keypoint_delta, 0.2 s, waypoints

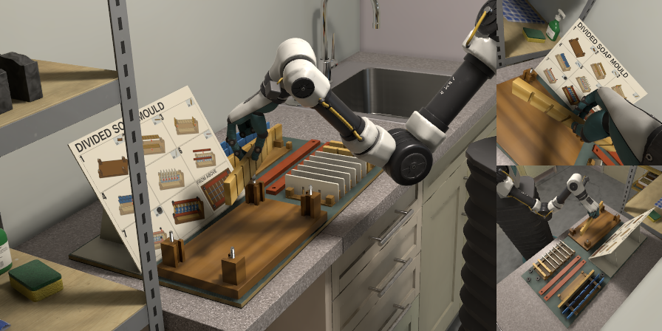R -33 613 1504, 1 100 0, -95 1 30, 9, tips 15 35 124, 23 59 125, 6 59 125, -10 42 56, -22 42 51. Base. Camera 815, -2 39 92, 100 6 0

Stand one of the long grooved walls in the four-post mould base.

R471512496491500502508499501t502515495i499492498m500493497r500500501l500500500 B500500500
